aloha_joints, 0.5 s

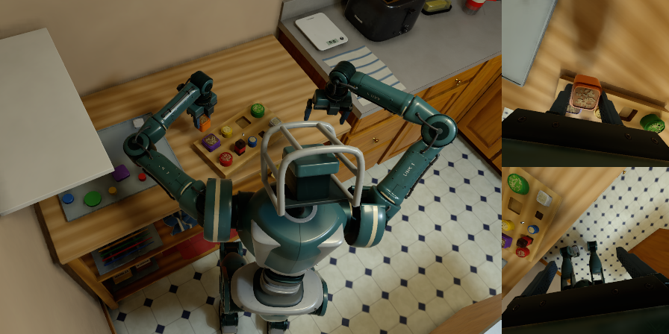R joints 149 29 -122 100 -41 87 -125, 386 -123 292, 1 0 -100, 0 -100 0, 110. L joints 83 52 -73 93 87 -102 90, 493 287 105, 1 -1 -100, 76 -64 1, 47. Torso joints 333. Base. Camera -431 215 1299, 52 -8 -85, 0 -100 10
[1.456, 0.911, -1.269, 1.629, 1.512, -1.778, 1.571, 0.43, 2.600, 0.499, -2.124, 1.754, -0.723, 1.510, -2.174, 1.00, 0.333, 0.000, 0.000, 0.000]

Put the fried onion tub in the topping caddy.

[1.525, 0.569, -1.320, 1.404, 1.495, -1.775, 1.604, 0.34, 2.600, 0.499, -2.123, 1.753, -0.722, 1.510, -2.174, 1.00, 0.332, 0.000, 0.000, 0.000]
